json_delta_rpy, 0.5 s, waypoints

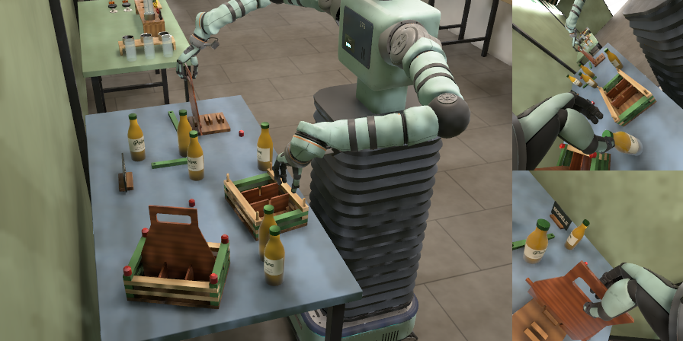R 492 -454 207, -8 0 -100, 100 3 -8, 16, tips 13 24 104, 18 53 105, 3 53 106. L 402 348 243, 0 0 -100, -27 96 0, 34, tips 13 -16 105, 18 -62 106, 4 -63 106. Base. Camera 802 1418 1019, -24 -81 -54, -96 29 -1

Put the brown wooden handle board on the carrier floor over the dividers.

{"right": {"position": {"x": -0.5, "y": -0.4, "z": -18.6}, "rotation": {"roll": -0.1, "pitch": -0.2, "yaw": 0.0}, "grip": 0.00, "thumb": {"thumb_x": 0.1, "thumb_y": 7.4, "thumb_z": 0.0}, "index": {"index_x": 0.0, "index_y": -10.2, "index_z": 0.1}, "middle": {"middle_x": 0.0, "middle_y": -10.8, "middle_z": 0.2}}, "left": {"position": {"x": -0.4, "y": 0.1, "z": 0.1}, "grip": 0.43, "thumb": {"thumb_x": -0.1, "thumb_y": -0.1, "thumb_z": 0.0}, "index": {"index_x": 0.0, "index_y": 0.1, "index_z": 0.0}, "middle": {"middle_x": 0.0, "middle_y": -0.1, "middle_z": 0.0}}}
